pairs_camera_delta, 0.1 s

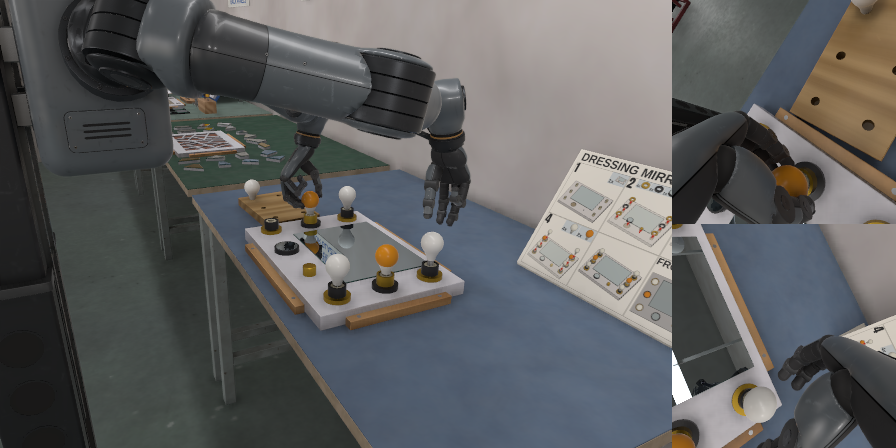R 198 -18 1000, -20 98 -2, 55 13 82, 68, tips 17 4 123, 27 89 124, 6 89 124, -13 40 66. L -70 -65 1288, 41 86 31, 90 -43 -2, 33, tips 26 -20 123, 26 -69 125, 6 -69 125, -14 -43 56. Base. Camera 507, 1 -93 -36

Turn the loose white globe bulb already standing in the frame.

R: position x=+0 y=+1 z=+1 rotation rx=+0.0 ry=+0.0 rz=+0.0 grip=+1 thumb thumb_x=+0 thumb_y=+0 thumb_z=+0 index index_x=+0 index_y=+0 index_z=+0 middle middle_x=+0 middle_y=+0 middle_z=+0 ring ring_x=+0 ring_y=+0 ring_z=-1 | L: position x=+1 y=+1 z=+0 rotation rx=+0.0 ry=+5.9 rz=+2.8 grip=-16 thumb thumb_x=-14 thumb_y=-18 thumb_z=-4 index index_x=-1 index_y=+13 index_z=-3 middle middle_x=+0 middle_y=+9 middle_z=-3 ring ring_x=+0 ring_y=+0 ring_z=+0 | base forward=+0 left=+0 turn_left=+0.0
